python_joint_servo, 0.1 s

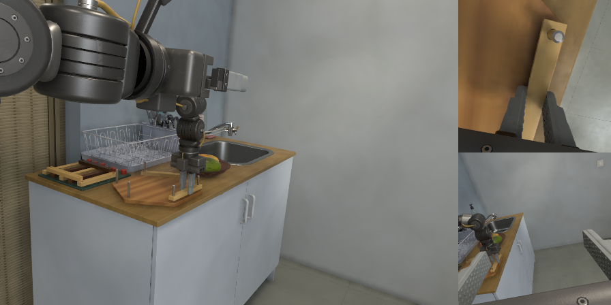R joints 97 70 -106 111 5 18 -93, 589 -252 1287, 52 85 -9, 85 -52 0, 110. L joints 79 36 -108 59 -64 4 -10, 595 407 886, 0 0 -100, 82 -58 0, 20. Torso joints 858. Base. Camera 568 -764 1311, 13 96 -24, 99 -11 9
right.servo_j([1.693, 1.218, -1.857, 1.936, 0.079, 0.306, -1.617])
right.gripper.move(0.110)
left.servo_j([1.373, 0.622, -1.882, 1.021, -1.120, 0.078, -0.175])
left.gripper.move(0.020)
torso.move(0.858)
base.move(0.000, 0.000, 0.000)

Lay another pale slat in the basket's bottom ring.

left.servo_j([1.363, 0.617, -1.883, 1.010, -1.110, 0.077, -0.179])
left.gripper.move(0.000)
